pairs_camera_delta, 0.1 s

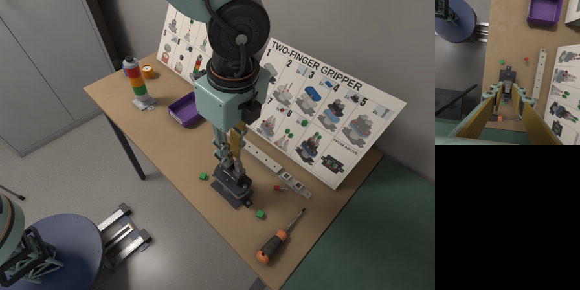R 31 22 618, 2 59 81, 73 -56 40, 26. Base. Camera 687, -1 -60 -80

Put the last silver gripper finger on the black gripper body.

position x=+0 y=-1 z=-1 rotation rx=-0.3 ry=+0.2 rz=-0.1 grip=+2 | base forward=+0 left=+0 turn_left=+0.0
